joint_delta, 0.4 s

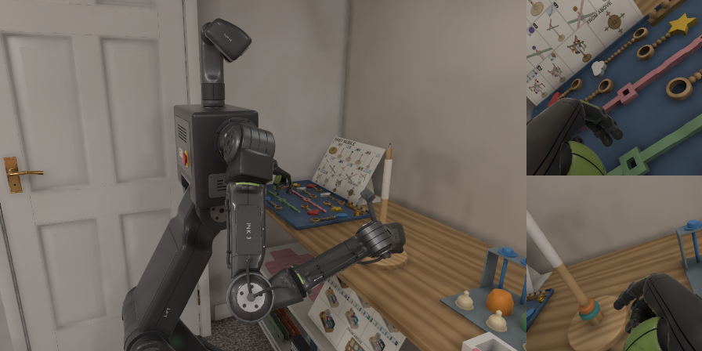R joints -17 29 23 120 81 -57 23, 398 -254 971, 19 85 -49, 98 -19 4, 47, tips 15 4 125, 16 89 126, 6 43 74, -10 40 66, -21 39 60. L joints 9 62 -14 86 60 -48 5, 482 490 856, 0 0 -100, -100 -2 0, 42, tips 15 -18 124, 24 -75 126, 6 -75 125, -10 -40 66, -22 -39 60. Torso joints 474. Base. Camera -236 -947 1383, 38 89 -27, 92 -39 0

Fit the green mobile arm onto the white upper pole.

R500500500500500500500499t500500500i500500500m500500500r500500499l500500500 L500497499496498502499501t500501500r500500500l500500500 B500500500
